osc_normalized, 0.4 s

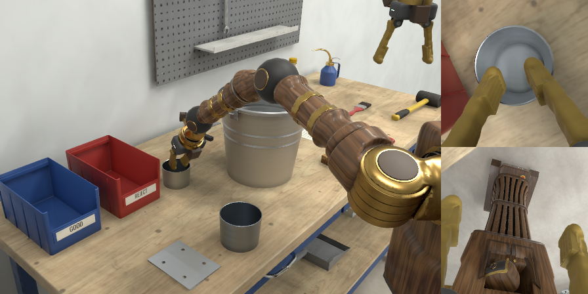R 426 63 445, 0 0 -100, 0 -100 0, 100. L 619 578 78, 46 27 -84, 51 -86 0, 22. Camera -547 551 714, 89 -7 -45, -7 -100 2

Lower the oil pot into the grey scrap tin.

[0.000, 0.000, 0.000, 0.000, 0.000, 0.000, -1.00, 0.058, 0.029, -0.102, 0.007, -0.003, -0.003, -0.22]
